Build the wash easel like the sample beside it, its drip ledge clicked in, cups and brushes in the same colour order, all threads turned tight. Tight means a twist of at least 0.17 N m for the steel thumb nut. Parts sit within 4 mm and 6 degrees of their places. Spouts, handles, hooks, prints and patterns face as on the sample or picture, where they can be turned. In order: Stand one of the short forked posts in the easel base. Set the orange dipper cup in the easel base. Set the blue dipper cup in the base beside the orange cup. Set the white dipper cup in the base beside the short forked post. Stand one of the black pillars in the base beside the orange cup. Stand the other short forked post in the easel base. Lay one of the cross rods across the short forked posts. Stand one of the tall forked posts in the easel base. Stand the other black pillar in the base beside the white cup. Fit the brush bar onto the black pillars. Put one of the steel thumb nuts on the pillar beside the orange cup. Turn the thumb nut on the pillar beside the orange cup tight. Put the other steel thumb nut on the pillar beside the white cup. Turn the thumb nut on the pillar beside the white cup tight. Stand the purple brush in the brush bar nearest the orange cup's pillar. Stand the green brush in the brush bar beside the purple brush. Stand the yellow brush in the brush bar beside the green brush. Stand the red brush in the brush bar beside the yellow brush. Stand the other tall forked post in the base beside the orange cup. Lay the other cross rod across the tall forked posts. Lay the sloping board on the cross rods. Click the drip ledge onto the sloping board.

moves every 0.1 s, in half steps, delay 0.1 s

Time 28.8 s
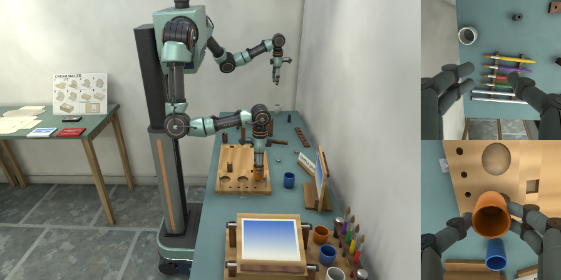C529 R538672490499600500515501599038t500472645i512527646m488526647e459619493 L591635661500600500489500401040t500529646i512472647m488472647e517604667

R505524506
R498510500
hold
hold
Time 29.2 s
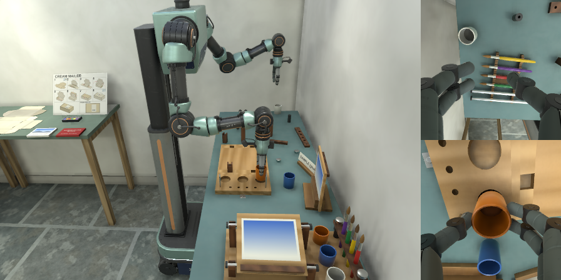C529 R541676493499600500517501599038t500472645i512527646m488526647e462621499 L591635661500600500489500401040t500529646i512472647m488472647e517604667

R498502500
R498506498
R498508498
R498508498
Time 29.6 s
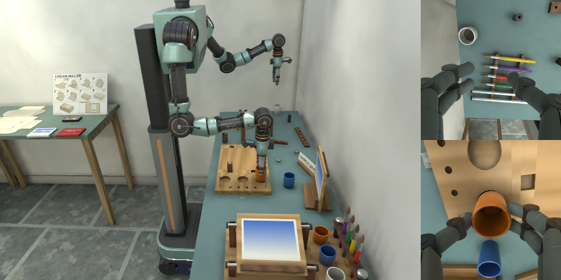C529 R541677493499600500517501599038t500472645i512527646m488526647e462621499 L591635661500600500489500401040t500529646i512472647m488472647e517604667

R498510498
R498514500
R498518500
R498516500
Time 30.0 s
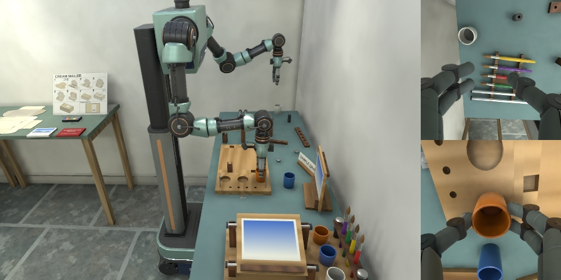C529 R541680493499600500517501599038t500472645i512527646m488526647e462621499 L591635661500600500489500401040t500529646i512472647m488472647e517604667

R498508500
R498502500
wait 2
Rt500507498i500495499m500495499
R498498500t500501500i500499500m500499500
Rt500499500i500502500m500502500
R498496500t500498500i500503500m500503500
